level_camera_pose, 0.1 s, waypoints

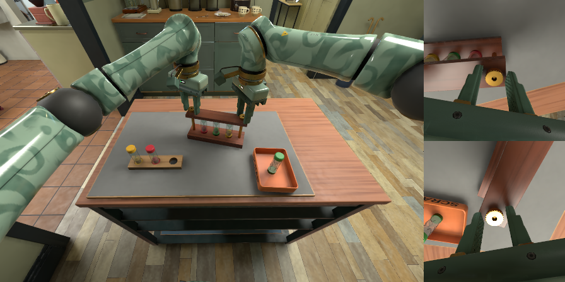R 102 320 395, 0 100 0, -38 0 92, 33. L -69 322 437, 0 100 -1, -85 0 52, 34. Camera 1233, 0 74 67, 100 0 0
R525580349500600500462500592033 L483580359500600499415500552034

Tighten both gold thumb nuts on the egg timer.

R525580349500600500407500536033 L483580359500600499403500474034
